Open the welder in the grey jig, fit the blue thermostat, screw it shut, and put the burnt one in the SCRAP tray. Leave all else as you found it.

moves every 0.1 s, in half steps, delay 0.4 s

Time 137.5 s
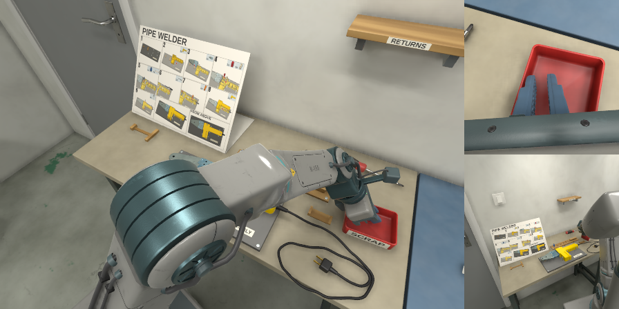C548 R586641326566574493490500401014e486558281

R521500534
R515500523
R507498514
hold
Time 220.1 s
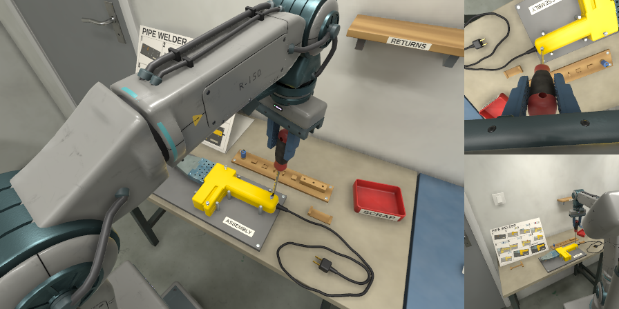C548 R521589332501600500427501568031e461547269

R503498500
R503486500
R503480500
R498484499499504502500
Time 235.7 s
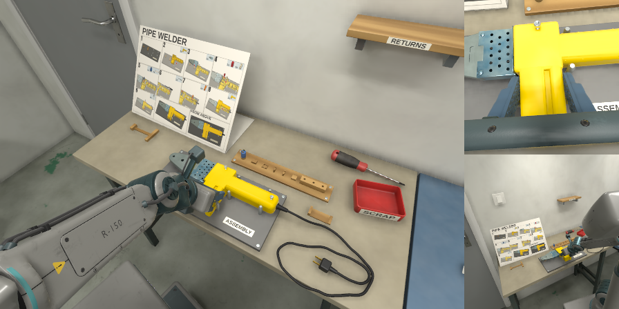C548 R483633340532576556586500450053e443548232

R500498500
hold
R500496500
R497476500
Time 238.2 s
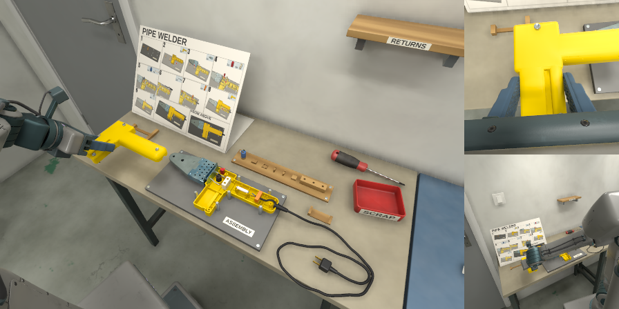C548 R411615367533577555586500449053e437545264

R491582514
R497574503
R501554498
R501536498
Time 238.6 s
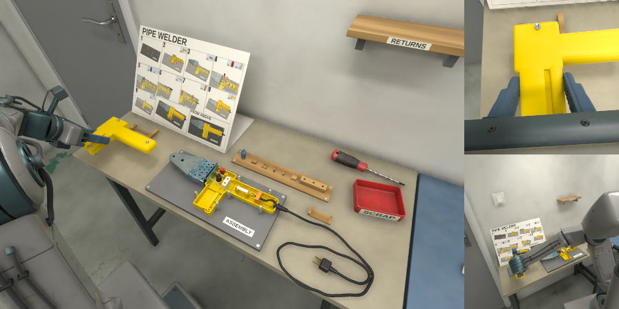C548 R399627383533577555586500449053e434551290

R501518498
hold
hold
hold
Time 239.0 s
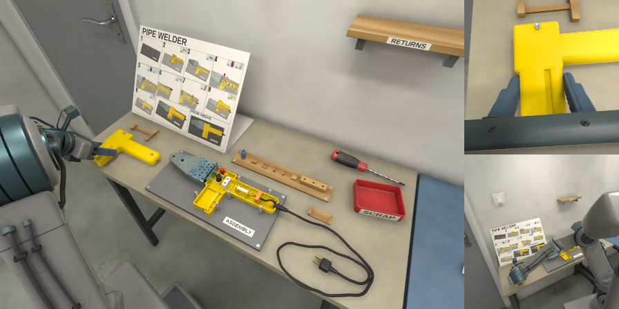C548 R399641384533576556586500450053e432553296

R501502498499500502513
R500500500
hold
hold
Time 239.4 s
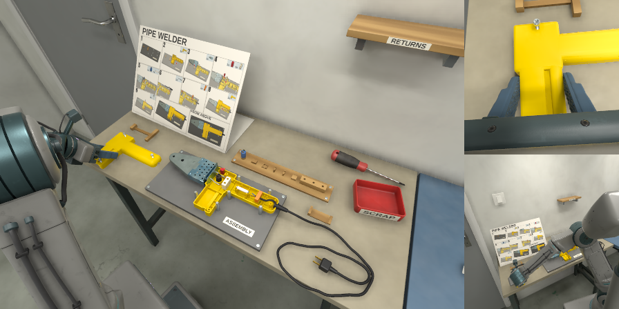C548 R399642384533576556587500450053e432553296

R501498498
hold
hold
hold
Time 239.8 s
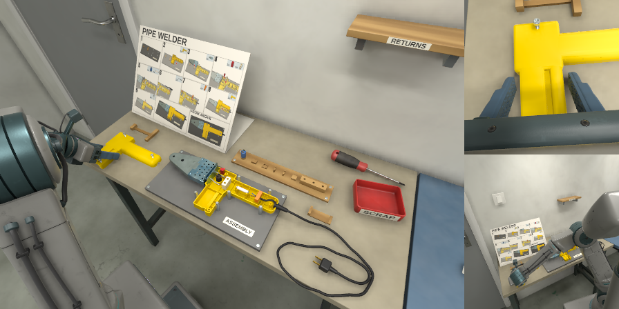C548 R399642384532577555587500450066e432553296

R498474499499508507500
R497446495499518517500
R501422490498526524500
R512420486497530526500
R537438481495534527500
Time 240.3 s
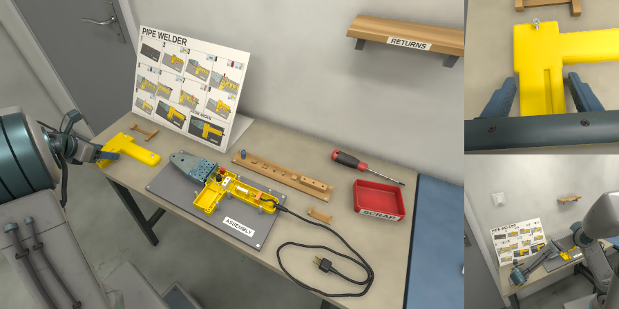C548 R399642384532577555586500450066e432553296

R563462474494536529500
R591484469493540530500
R608494465493542530500
R619500461491546529500
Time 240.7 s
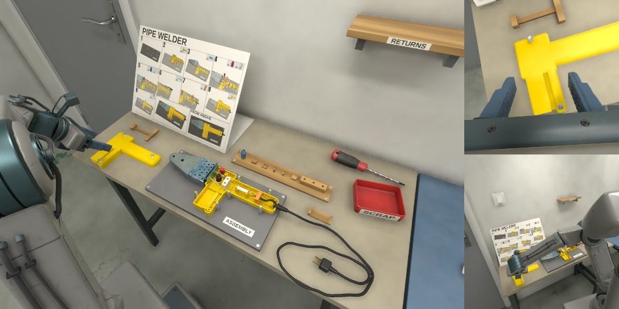C548 R401626381528584547572514432066e436549287

R621500458491548529500
R623500459490548528500
R625500459488548527500
R624502460485550524500
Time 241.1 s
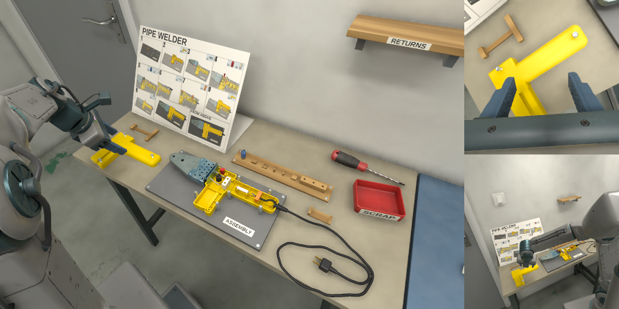C548 R422624374521591536545524414066e440546274

R623500459485552521500
R623500459485552518500
R623500459485550518500
R617500462483548517500
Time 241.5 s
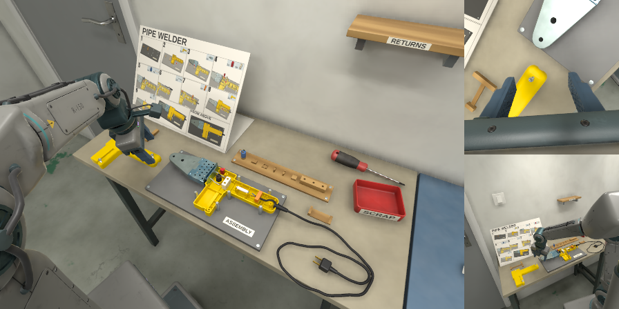C548 R444624366513596525513523403066e442545268

R608502465484546513500
R588510469485538508500
R569520477489528507500
R541528488493516505500
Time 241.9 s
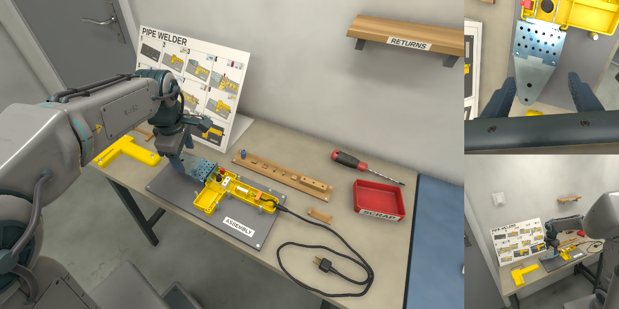C548 R472624357504600509471510405066e446545269

R518532494497508500500
R501524498
hold
hold
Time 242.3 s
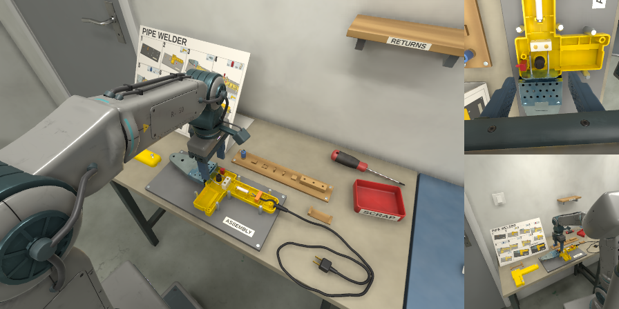C548 R487627352499600501451500413066e452546274

hold
R502502501500500500460
R502506501500500500460
R502512501500500500462
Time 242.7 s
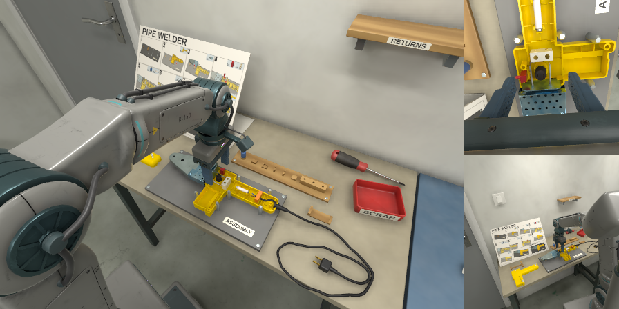C548 R487630352500600500450500414066e452546275

R500516500
R500518500
R500518500
R500516500
R500512500
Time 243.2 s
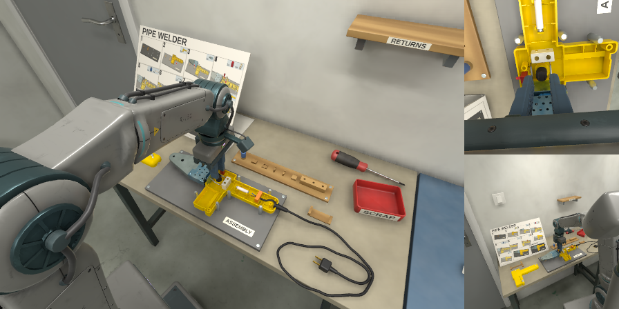C548 R487632352500600500450500413020e453547276

R500506500
hold
hold
R500500500500500500494
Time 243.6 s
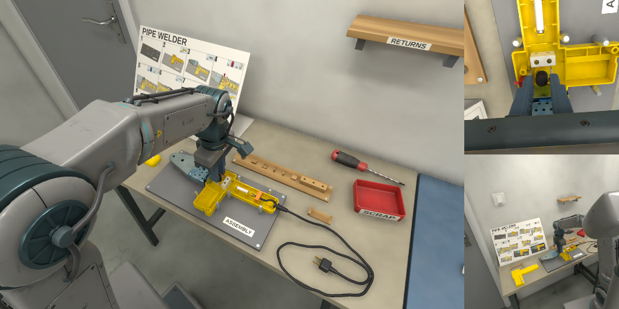C548 R487635352500600500450500413020e453547276

hold
R500500500500500500495
hold
R500500500500500500495
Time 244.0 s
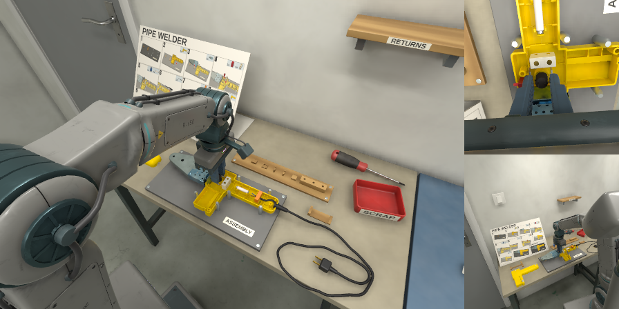C548 R487636352500600500450500413020e453547277

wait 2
R500474500
R503446500
R513432497501498498500
R529438496500496497500
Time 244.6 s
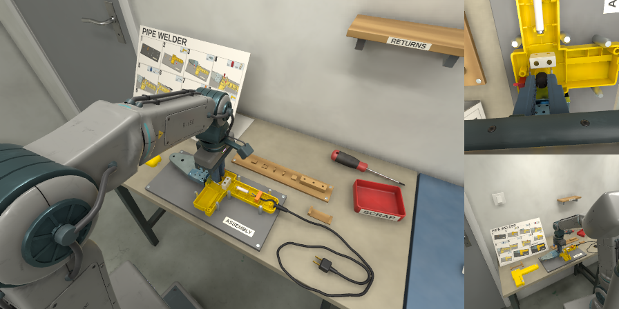C548 R487636352500600500450500413014e453547277

R555456494499492492500
R577476492499488486500
R601486488498486483500
R617486485498484480500
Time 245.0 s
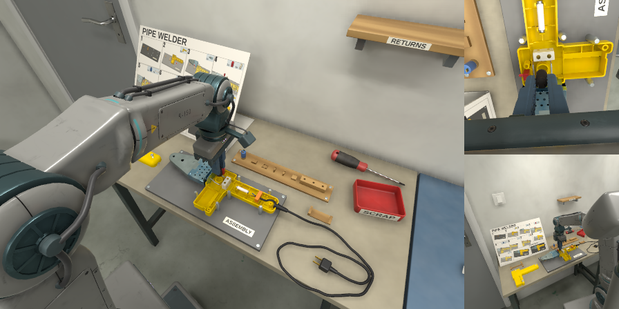C548 R490624352501600500451501413014e452546274

R625486484497482479500
R626488483498482477500
R626492483498482477500
R626498483495482478500
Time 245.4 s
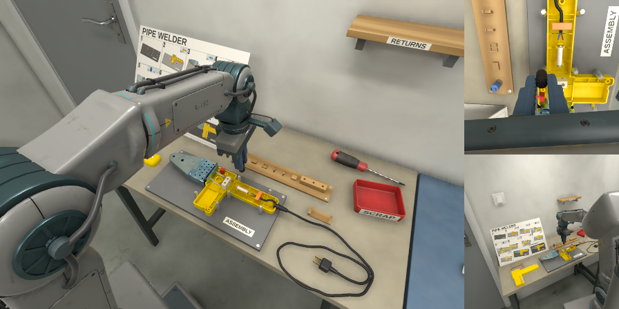C548 R509620349512599500460505409014e456547276

R627504486495482478500
R628510484495482478500
R626516483495484478500
R625522484492484478500
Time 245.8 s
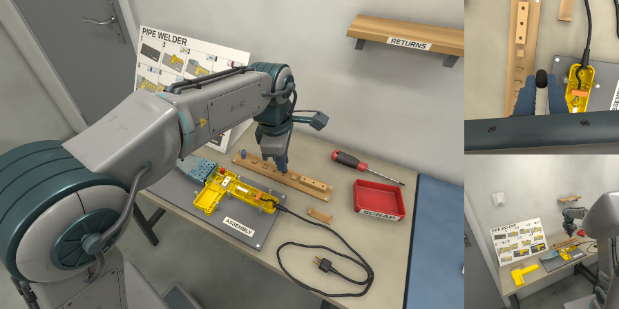C548 R534618346527596500473507404014e463549279

R622526485492484478500
R618524484492484478500
R605522486494486482500
R587520489494488485500
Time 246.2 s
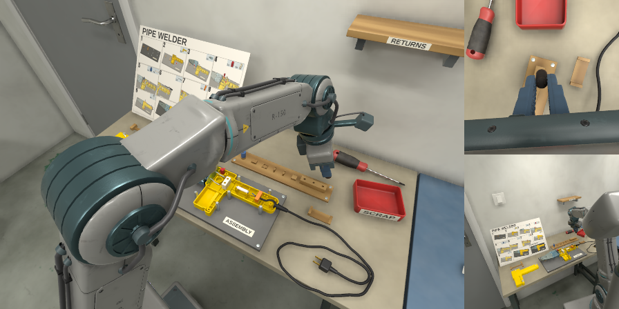C548 R560621342541591499486505401014e472553284

R565516491497492487500
R544510495498494490500
R523504498
R508502499
